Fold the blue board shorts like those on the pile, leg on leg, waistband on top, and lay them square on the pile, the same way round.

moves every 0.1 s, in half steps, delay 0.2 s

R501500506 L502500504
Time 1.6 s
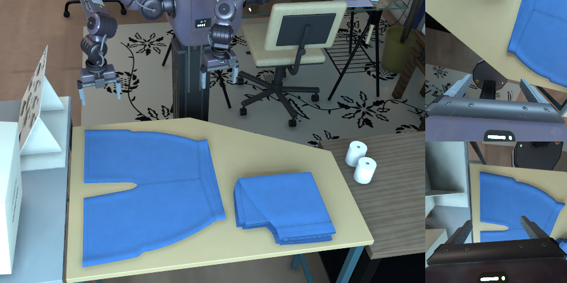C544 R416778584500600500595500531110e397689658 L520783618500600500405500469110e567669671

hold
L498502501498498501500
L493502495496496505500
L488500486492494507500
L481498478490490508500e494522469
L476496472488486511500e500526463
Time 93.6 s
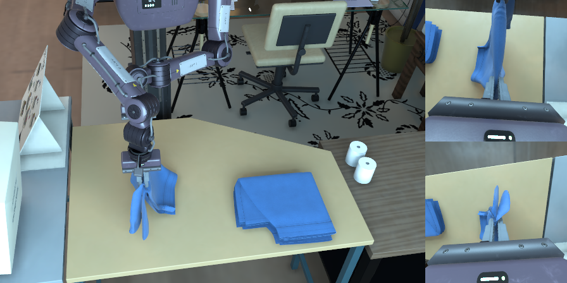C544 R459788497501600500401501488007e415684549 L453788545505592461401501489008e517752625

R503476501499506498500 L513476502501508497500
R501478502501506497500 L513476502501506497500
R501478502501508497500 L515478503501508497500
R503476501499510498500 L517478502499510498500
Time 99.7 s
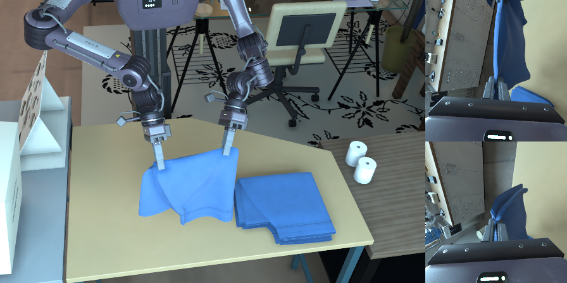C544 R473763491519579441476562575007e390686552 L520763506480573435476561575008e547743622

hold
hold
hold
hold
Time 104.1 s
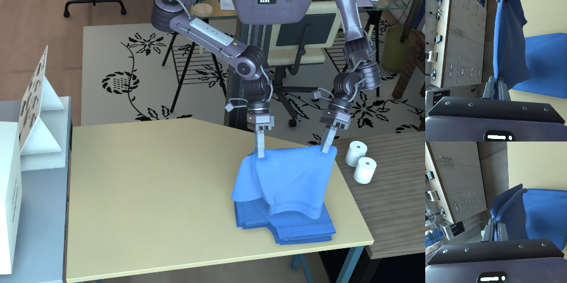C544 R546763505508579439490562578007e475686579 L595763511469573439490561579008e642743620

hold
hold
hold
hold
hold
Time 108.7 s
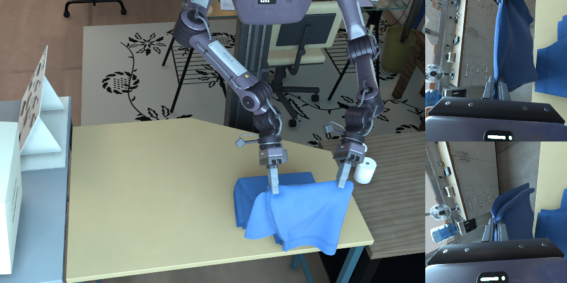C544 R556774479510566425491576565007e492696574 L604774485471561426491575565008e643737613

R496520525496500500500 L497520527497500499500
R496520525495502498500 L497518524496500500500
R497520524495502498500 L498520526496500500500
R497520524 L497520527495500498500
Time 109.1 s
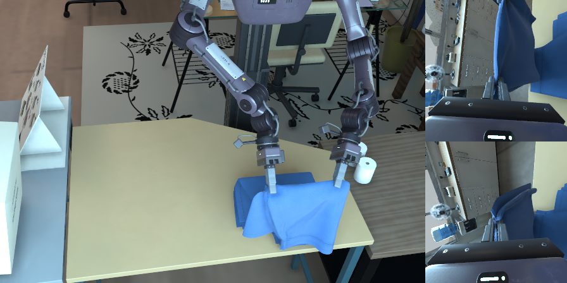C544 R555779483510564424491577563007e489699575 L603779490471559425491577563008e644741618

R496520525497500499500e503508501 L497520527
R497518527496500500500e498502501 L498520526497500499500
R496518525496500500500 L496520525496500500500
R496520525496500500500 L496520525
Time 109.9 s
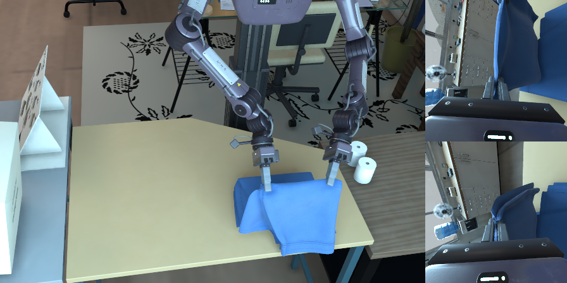C544 R553789493510560421492580559007e487702577 L602789500471555422492580559008e647747629

R496516523496500500500 L497516524497500499500
R496514523 L498514522
R496514523 L498516522497500499500
R497514520497500499500 L498514522
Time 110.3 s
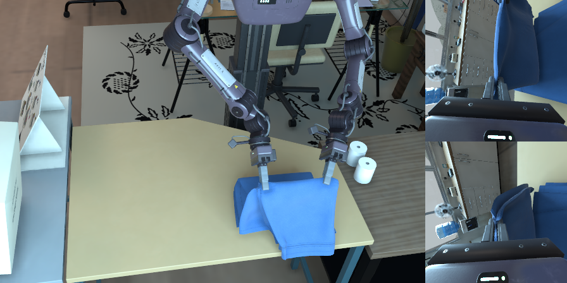C544 R553793497511558419492581558007e486703577 L601792504472554421492581558008e647748632

R497514520 L498512522497500499500
R497512520497500499500 L499510519
R495508516 L498510517
R497508515 L497510515497500499500
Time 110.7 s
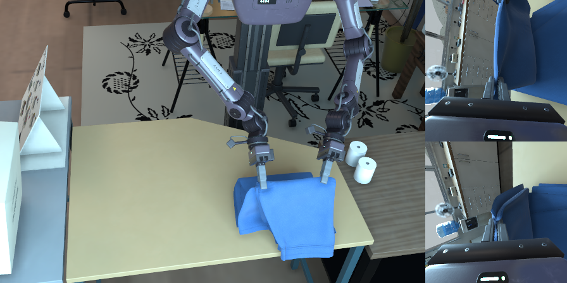C544 R552796502511557419492582557007e486705578 L601796508472553420492582557008e648750636

R499508514498500501500 L498508513
R500506512 L498506513
R499504510497500499500 L500504512
hold
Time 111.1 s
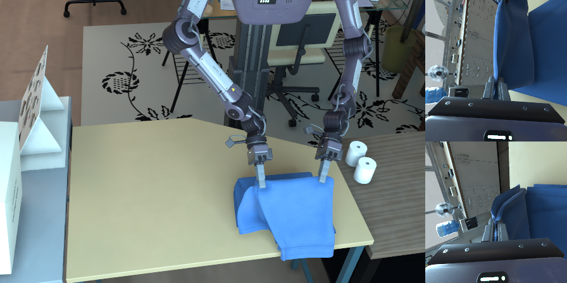C544 R552799505511556418492583556007e486706578 L600799511472552419492583556008e648751639

hold
R499498503 L499498503
hold
hold
hold
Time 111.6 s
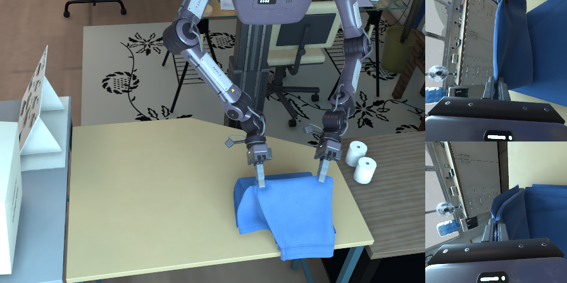C544 R552800506511556418492583555007e486706578 L600800512472552419493583556008e648751639

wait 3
R499500507 L501502506
R500504512 L500504512497500499500
R497508515497500499500 L500506516
R497508515 L498508517
R496510518 L499510519497500499500
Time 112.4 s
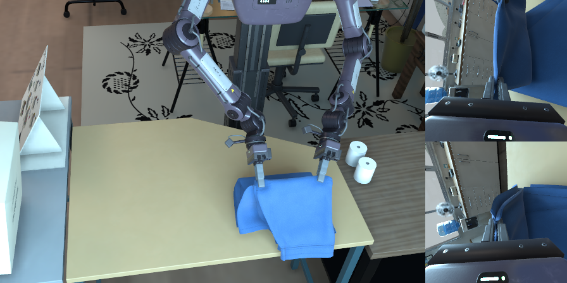C544 R552801507512556418492583555007e486707578 L600801514472551419493583555008e648751640

R497512520496500500500 L497512520496500500500e491504512
R498512522e505516504 L497512520e490506515
R496512523e499520507 L498514522497500499500e495504512
R495514523497502499500e497524511 L497514524497500499500
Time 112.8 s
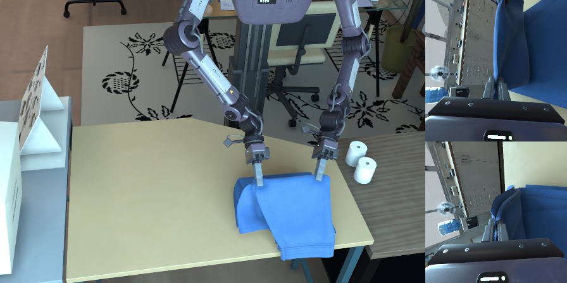C544 R551804511512554416492584553007e486709579 L599804518472550418493584553008e648752645

R496516523495500498500e498528513 L496516525496500500500
R496518525e498530513 L497516524
R496516525496500500500e498528513 L497518527497500499500
R497514524e499528514 L497516527
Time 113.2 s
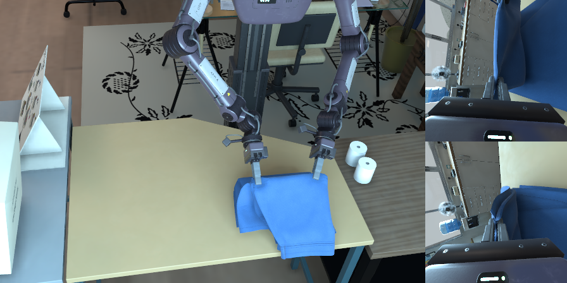C544 R550807516512552416493585552007e485712581 L599807522472548417493585552008e648753647

R496518525496500500500e500530516 L497516527497500499500
R496518525495500498500e500530516 L497516524495500498500
R497518527e500528516 L497518524
R497516524497500499500e501530518 L497518527496500500500
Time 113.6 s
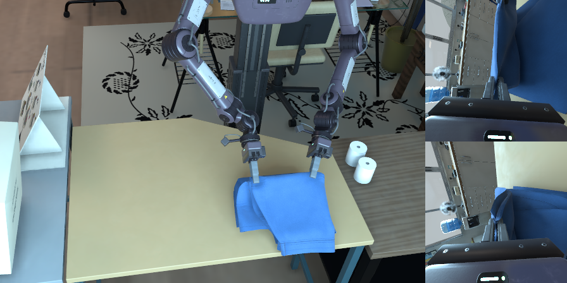C544 R549812521512550414493587549007e484720585 L598812528472546416494587549008e647754652

R497518524495502498500e504532520 L497518524
R496518525e508526514 L497518524497500499500
R497516524496500500500e508522514 L497516524497498499500
R498516522e506524515 L497516524497498499500
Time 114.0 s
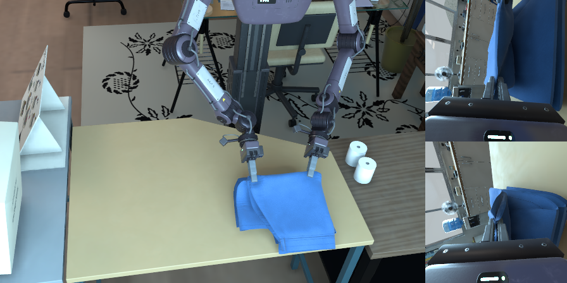C544 R549816526512548413494588547007e485726588 L597816533472544415494588547008e647754655

R497516524497500499500e504522516 L497516524497500499500
R496512523497500499500e505520513 L498514522496500500500
R497512520496500500500e506520515 L498512522
R497512520e506520515 L498512522497500499500
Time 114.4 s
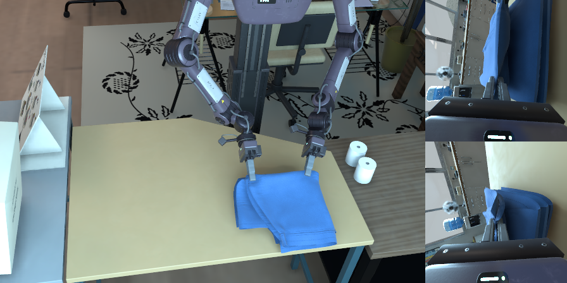C544 R548820530512546412494589546007e485729591 L597820537473542414494589546008e646755657

R497510520497500499500e503518514 L497510520
R499508519e503516514 L498510517497500499500
R498508517497500499500e503516514 L498508517
R497508515e502516515 L498508517
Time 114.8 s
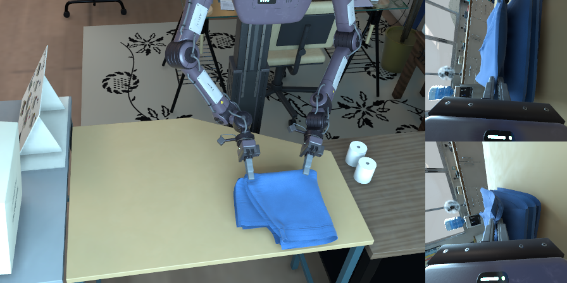C544 R548822534512545411494590544007e486733594 L596822541473541413494590544008e645755660

R497508515497500499500e502516515 L497506515498500501500
R497506515 L498506513497500499500
R498504513 L498504513
R498504513 L500504512
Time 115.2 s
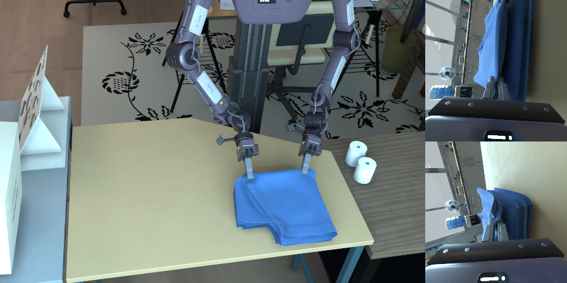C544 R547825537513543411494590543007e487737597 L596825544473540412494590543008e644755661

R497504511497502499500 L499504510
R499502510 L499502510498500501500
R499500507e499506510 L500502509
hold
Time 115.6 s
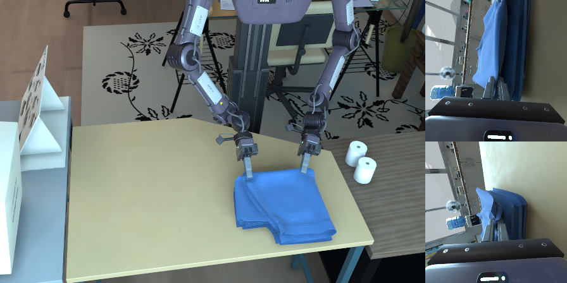C544 R547826539512542410495591542007e487738598 L595826546473539412494590542008e644756662

L499498503
R499498503
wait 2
R498500505 L500498504
R499500507 L499500507
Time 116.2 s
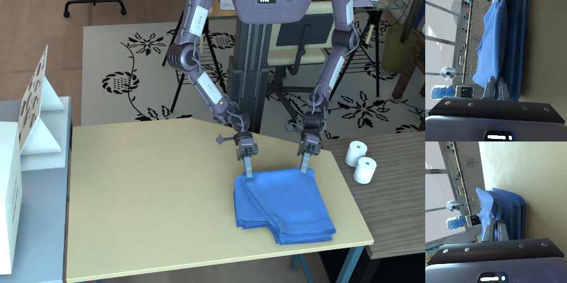C544 R547826540512542410495591542007e487739600 L595826546473539412494591542008e644756663

R499500507 L499500507
R499500507 L499500507
R499500507 L499500507
R498500505500500500510 L499500507500500500509
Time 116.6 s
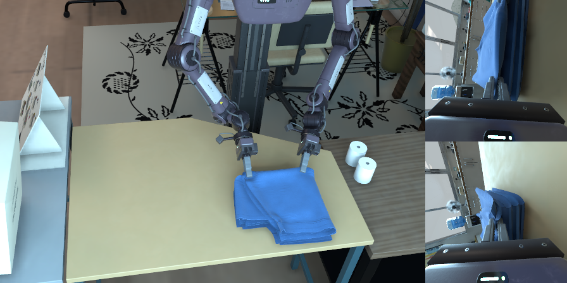C544 R547826540512542410495591542007e488740600 L595826547473539412494591542008e644756663

R498496505 L500496504
R499492503500500500515 L501494502500500500514
R500492500 L500492500
R499492498500500500505 L500492500500500500512
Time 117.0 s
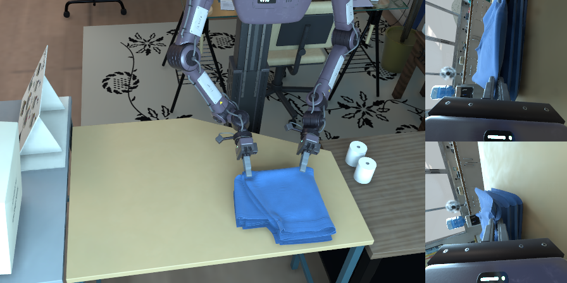C544 R547826541512543410494590542019e487739600 L595826548473539412494591542008e644755664

R500494500 L500494500
R500494500498500501505 L500496500500500500505
R500494500 L499494498
R500494500500500500504 L500494500499500498504
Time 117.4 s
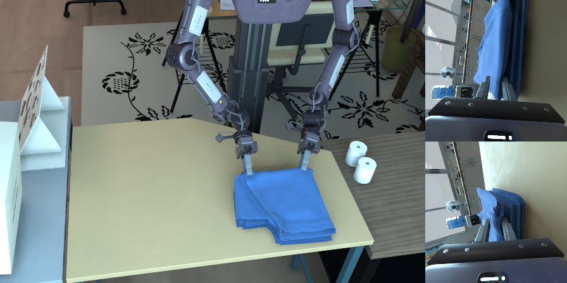C544 R547825541512543410494590542027e487739600 L595825548473539412494590542027e644755664

R500494500 L501492497
R500494500
L499496503
R500496504
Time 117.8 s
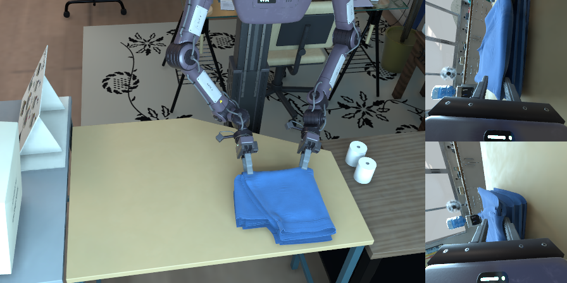C544 R547824540512542410494591542036e486738599 L595824547473539412495591542035e645755664

R499498507 L499498507
R499498510 L499498507
R499498510 L500498509
R499498510 L499498510
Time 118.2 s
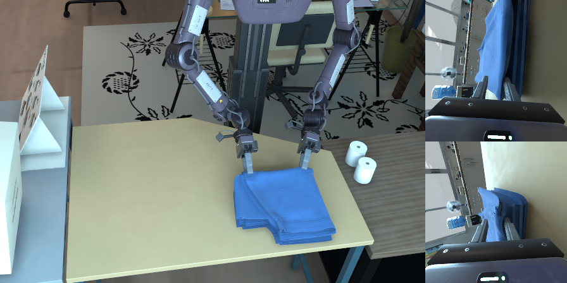C544 R547824541512542410494591542036e486738599 L595824547473539412495591542035e645755664

R499498510 L499498510
R499498510e495506507 L497498511
R500498512e493508513 L498498513
R499498514e495506512 L498496513
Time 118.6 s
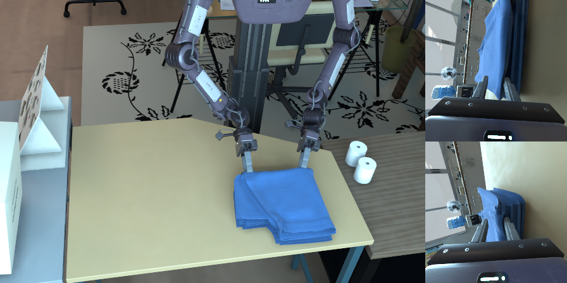C544 R547824543512542410494591542036e485739600 L595824549473539412495591542035e646755666

R499496514e497504506 L498496513
R497496515 L497498515
R497496515 L498496517
R497496515500500500503 L498496517500500500503
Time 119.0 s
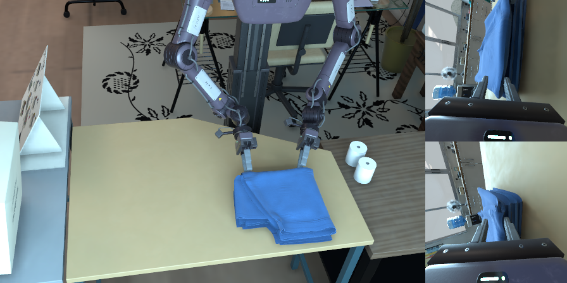C544 R546823545512542410494591542036e485740602 L595823551473539412495591542035e646755667

R497496515 L497496515
R498494517 L498496517
R499494519 L499494519
R497494520500500500504e494506510 L497494520
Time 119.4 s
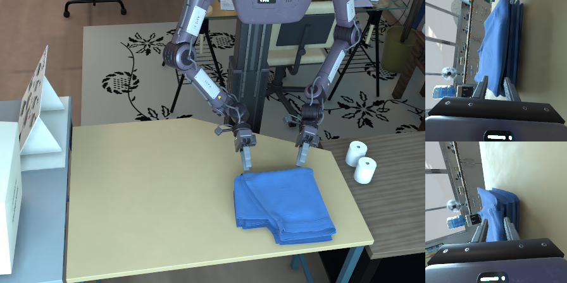C544 R546823548512543410494590542036e484740602 L594823555473539412495591542038e647754670

R496492523e490506515 L496492523501500502500
R497492527502500499503e487504514 L496490525503500501504
R496488525503500501500e485502510 L496488525503500501500
R496486525504500503500e482500510 L496488525504500500500
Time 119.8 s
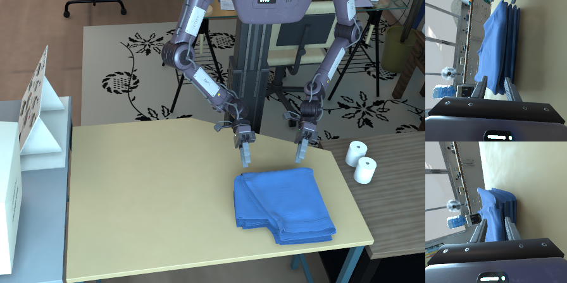C544 R545822552512543411494590543040e482741604 L594822559473539412494590542038e648753673

R497484520504500500500e482496508 L497484520504500500500
R498482513504500500505e481492506 L498482513505500502505
R499478507505500502500 L499480507505500502500
R501474502507500501504 L501474502507500501504
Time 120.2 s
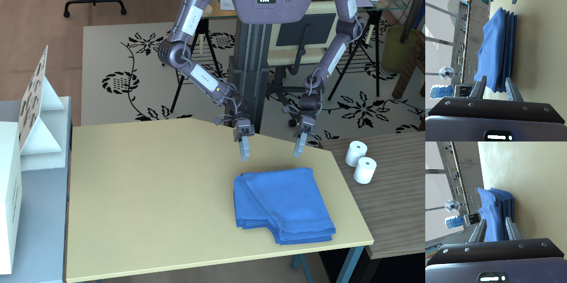C544 R545819557512546412494589545043e479741607 L593819564473542414494589545042e651751677

R502468499510500501500 L502468499510500501500
R500464500510500501503 L500462500510500501504
R500460500510500501500 L500458500510500501500
R499458498510500501504 L500458500511500503503
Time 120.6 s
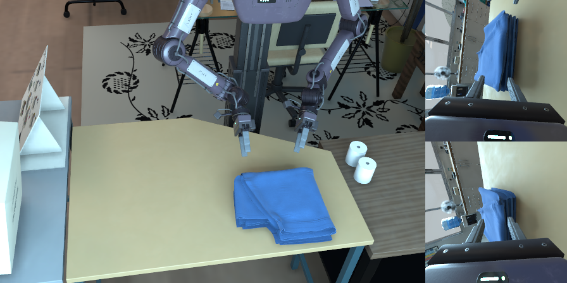C544 R545813558511551415493586551052e474737606 L593813564472547416493586551051e654749678

R501458497510500501500 L499458498511500503500
R501458497512500500504 L501458497512500500504
R501460497512500500500 L500460496512500500500
R502462495510500501504 L502462495510500501504
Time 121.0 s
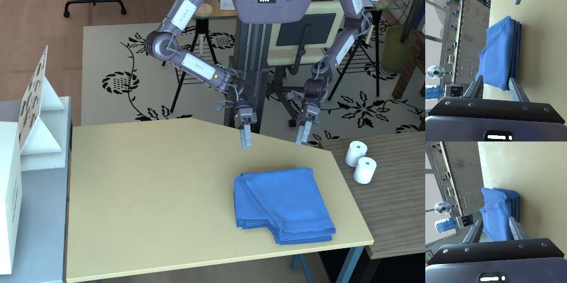C544 R545803557511559420492581558063e466730604 L593803564471554421492581559062e659746678

R502464492510500501500 L501464490510500501500
R502464487510500501503 L502466487510500501503
R503466485510500501500 L503466485510500501500
R503468485510500501503 L502466483508500502503
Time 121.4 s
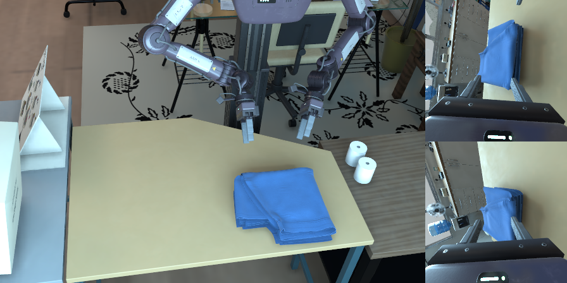C544 R545796555510565424492576564067e462726605 L593796562471560425491576564066e661746676

R503470485510500501500 L502468483508500502500
R503470485510498501503 L503468480508500502503
R502472483508498502500 L503472480507500501500
R502474483507500501500 L502474483507502501503
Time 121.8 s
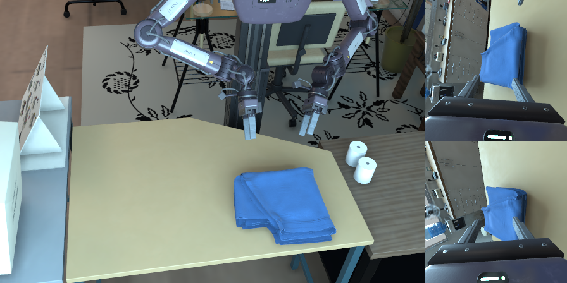C544 R546789551509570429491571570073e457725610 L594789558471565429490571569072e661746671

R505476484507500501500 L503476485507502501500
R503478485505500502504 L503478485507500501500
R503480485505500502500 L502482487505500502500
R500484488 L501484490505500502500
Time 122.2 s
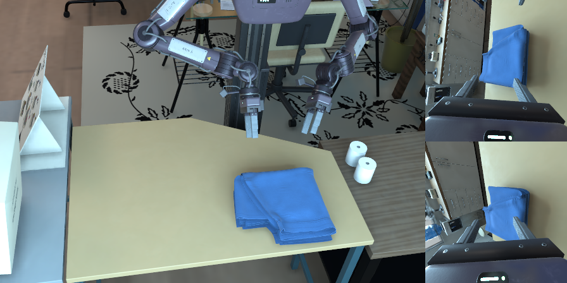C544 R546783546509575434490566574080e459734618 L595783553470569434490567574078e659748663

L502490495
R500494500500500500500
hold
hold
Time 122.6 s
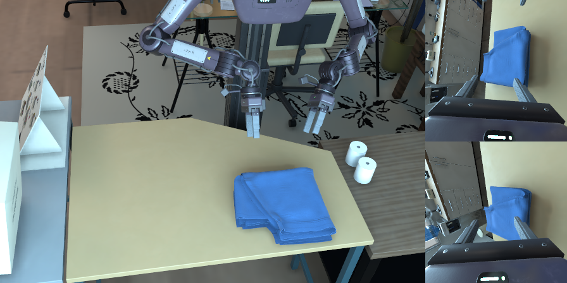C544 R546781544509576436490565576080e462738621 L595780551469571436490564576078e658749660

hold
hold
R500500500
R501502502 L498500501
hold
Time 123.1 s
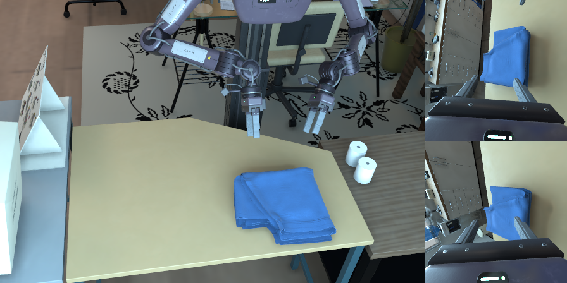C544 R546780544509576436490564576080e463739621 L595780551469571436490564576078e658749660

hold
hold
hold
hold
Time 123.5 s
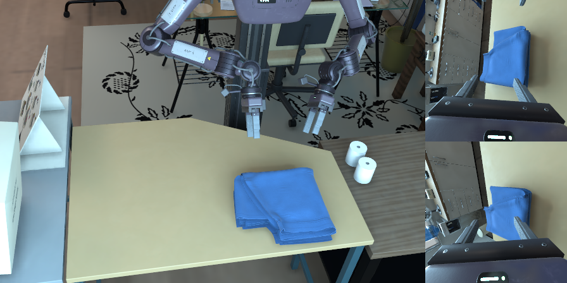C544 R547781544509577436490564576080e463738621 L595780551469571436490564576078e658749660

hold
hold
hold
hold
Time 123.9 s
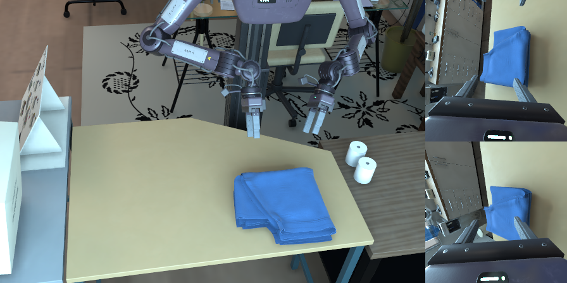C544 R547780544509576436490564576080e463738621 L595780551469571436490564576078e658749660

hold
hold
hold
hold
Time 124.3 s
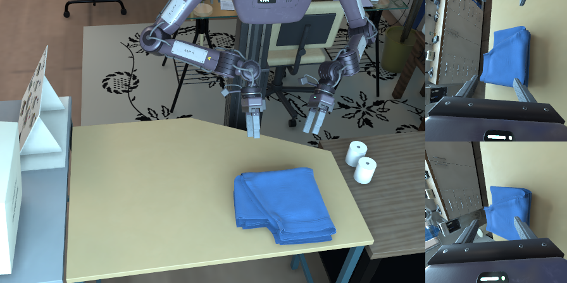C544 R547780544509576436490564576080e463738621 L595780551469571436490564576078e658749660

done
